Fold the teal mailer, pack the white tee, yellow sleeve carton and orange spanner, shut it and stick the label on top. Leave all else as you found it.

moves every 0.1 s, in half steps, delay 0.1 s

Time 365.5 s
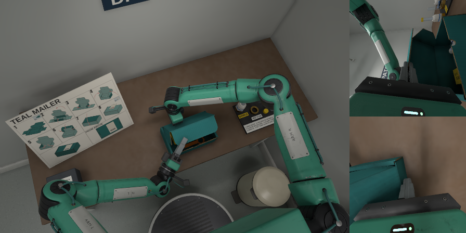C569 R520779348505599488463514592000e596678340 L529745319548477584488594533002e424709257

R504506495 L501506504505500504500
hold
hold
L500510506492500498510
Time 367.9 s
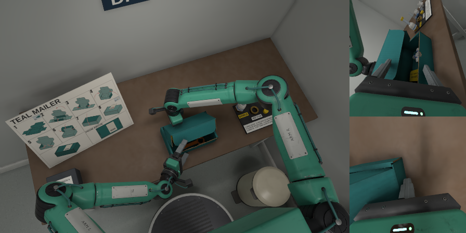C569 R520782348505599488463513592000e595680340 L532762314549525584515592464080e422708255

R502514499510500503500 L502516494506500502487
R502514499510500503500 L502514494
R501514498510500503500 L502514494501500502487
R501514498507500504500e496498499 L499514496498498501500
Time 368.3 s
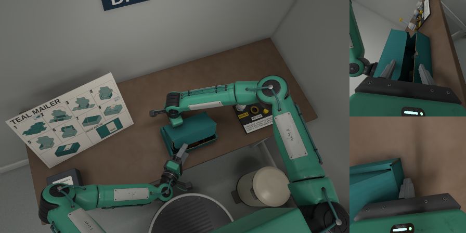C569 R519784348503600494463507593000e596680340 L533765313549522585513594468054e424712255

R502514499507500504500e492500500 L499514498494498498490
R503512497e498506499 L498512499490500497500
R503514497506500502500e498512499 L498512499489500496494
R503514497506500502500e496508499 L500508500490500497500
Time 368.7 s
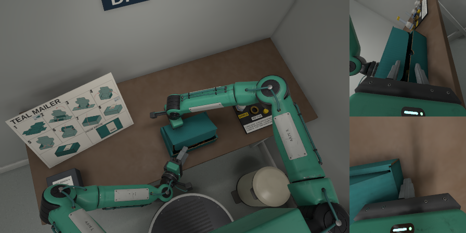C569 R519786348501600497463503593000e595679340 L533768312549525584514592464035e424713254

R502514499508500502500e496504499 L500508500492498498497
R502512501511500505500e500502500 L500506500498498499500
R499512504513500506500e498500499 L500504500504500501497
R498510506515500507500e500504500 L501502498508500502500
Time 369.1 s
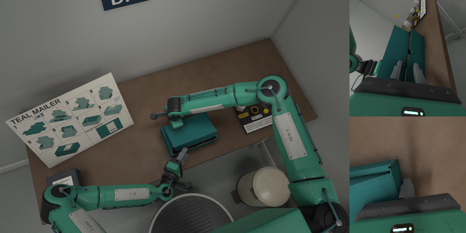C569 R519787349499600502463498593000e595679340 L533770311549527583516591461029e424713254

R498510508517500507500e502510501 L501500498510500503500
R500512508517500507500 L501500498507500504500
R500512508515500507500 L499498502505500504500
R500512506511500504500
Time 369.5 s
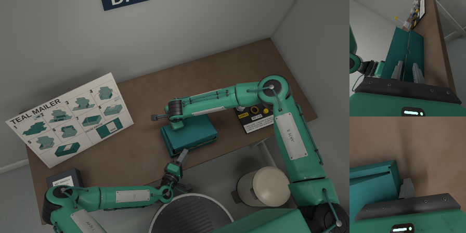C569 R518787350496599509463490592000e596679340 L533771311549524584514593465029e425715254

hold
hold
R500514506513500504500 L471480464498496501503e473480477
R499514510517500507500e502512499 L442462430492492506515e444468443
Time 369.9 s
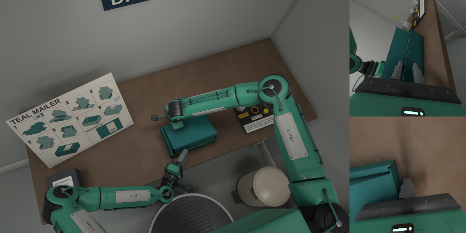C569 R518787351495599511463488592000e596679340 L533771310549524584513593466029e425716254

R497508510519500508500e506512500 L410458426482486511500e423450418
R497500510519502508500e504508499 L391462446472482517512e423434411
R498502508517500507500e502508501 L380464463465480519500e429410418
R498504508515500507500e506514500 L374468468463478518512e434410407
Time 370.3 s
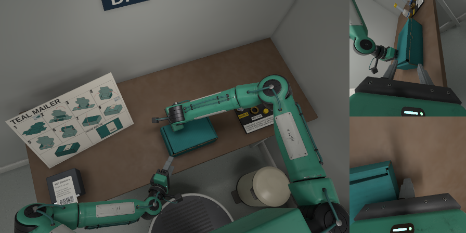C569 R518788353492597522464477590000e597679340 L514763297537541583510588453056e411706240

R498502506511500505500e504514499 L371472471464476516500e444408403
R501494502504500501500 L371476469462476515512e454416396
R504460501490500497500 L374480468462478514500e466424393
R507420504480500492500 L373486463460478513512e474438387
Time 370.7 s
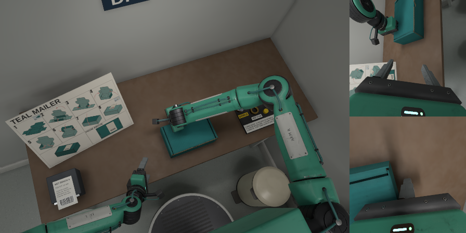C569 R517787353490596525464473589000e598680341 L487758291518565573510573433080e400688220

R520398504476500490500 L374488459461478511500e484450388
R534400500478500491500 L375492458462478509511e492462395
R546420485481500492500 L376496456460478507500e498468410
R554440466485500493500 L376496454460476507504
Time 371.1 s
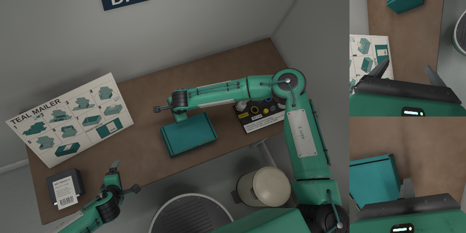C569 R522768354496600509463490592000e604670341 L461757283503584554517553417103e396677196

R564464442490500497500 L374496453458476506500
R568480427494500498500 L374496453459478504500
R571488419497500497500e556480496 L374492455466482502500
R571492419497500497500e550478494 L376494456475486501500
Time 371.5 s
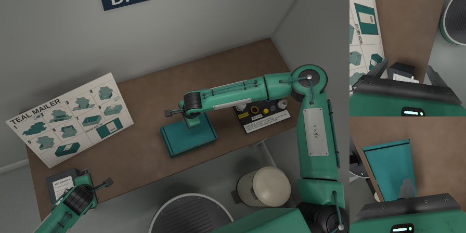C569 R534761341499600503463497593000e616664341 L435756273494596528530529409107e397674181

R565498424496500499500e542488494 L376508456483490501500
R556510433494500498500 L385520460
R537532455 L427516473
R518552476
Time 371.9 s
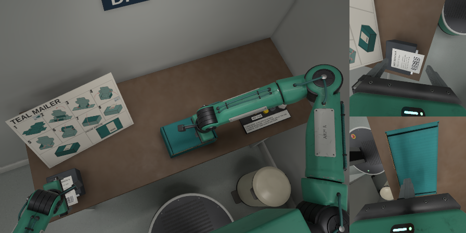C569 R546762327500600500463500593000e626662340 L410759265493598518535519408107e400675168

R507556492
R504546499
R502526499 L502498499
hold
